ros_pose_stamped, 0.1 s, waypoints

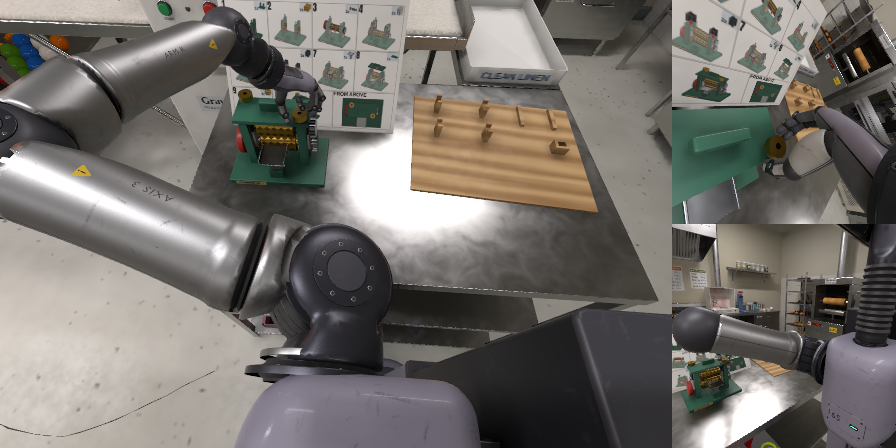R 161 -550 160, 0 1 -100, -84 -54 0, 39, tips 12 13 104, 20 65 105, 5 65 105, -8 34 55. Base. Head -86 60. Camera 55 -69 572, 4 -50 -87, -100 -7 0
pose: {position: {x: 0.1610, y: -0.5502, z: 0.1602}, orientation: {x: -0.878, y: 0.478, z: 0.002, w: 0.003}}
gripper: {position: 0.0390}
thumb: {thumb_x: 0.0121, thumb_y: 0.0133, thumb_z: 0.1045}
index: {index_x: 0.0200, index_y: 0.0648, index_z: 0.1052}
middle: {middle_x: 0.0051, middle_y: 0.0650, middle_z: 0.1052}
ring: {ring_x: -0.0083, ring_y: 0.0339, ring_z: 0.0553}
base: {forward: 0.0000, left: 0.0000, turn_left: 0.000}
head: {pan: -1.498, tilt: 1.048}

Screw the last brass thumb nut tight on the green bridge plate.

pose: {position: {x: 0.1614, y: -0.5504, z: 0.1602}, orientation: {x: -0.917, y: 0.400, z: 0.000, w: 0.000}}
gripper: {position: 0.0394}
thumb: {thumb_x: 0.0114, thumb_y: 0.0131, thumb_z: 0.1045}
index: {index_x: 0.0200, index_y: 0.0646, index_z: 0.1051}
middle: {middle_x: 0.0049, middle_y: 0.0659, middle_z: 0.1052}
ring: {ring_x: -0.0083, ring_y: 0.0343, ring_z: 0.0552}
base: {forward: 0.0009, left: 0.0000, turn_left: 0.000}
